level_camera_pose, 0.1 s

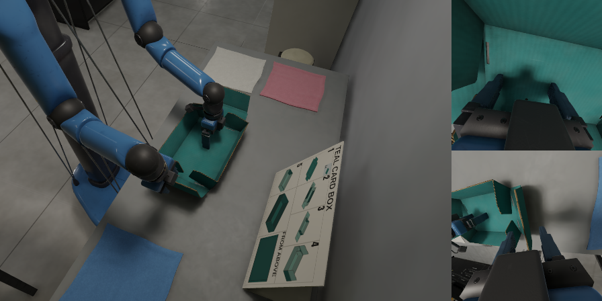R -120 782 464, 14 93 33, -37 36 -86, 50. L 4 919 752, 0 100 0, -39 0 -92, 94. Base. Camera 934, 5 80 60, 100 -6 0
R470695366514593533463536414050 L501730438500600500461500408094 B500500500

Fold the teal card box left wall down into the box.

R468698359518588545465548420050 L501733438500600500461500408094
